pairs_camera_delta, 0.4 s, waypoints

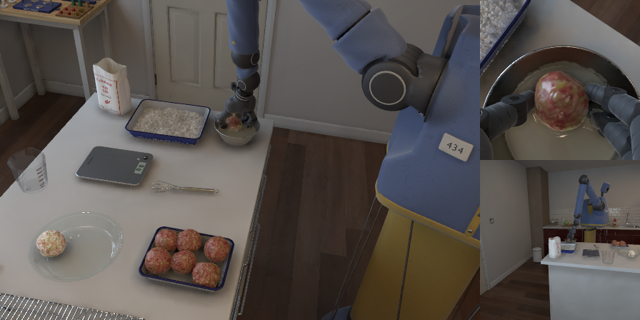R -23 -135 1668, -19 49 85, 93 -18 32, 53, tips 0 -38 177, 15 38 178, -15 38 178. Base. Camera 1890, 6 -78 -62

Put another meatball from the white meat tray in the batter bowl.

position x=+1 y=+2 z=-4 rotation rx=-27.7 ry=+5.0 rz=-9.3 grip=-15 thumb thumb_x=+0 thumb_y=+4 thumb_z=-1 index index_x=+0 index_y=-2 index_z=-1 middle middle_x=+0 middle_y=-4 middle_z=-1 | base forward=+0 left=+0 turn_left=+0.0
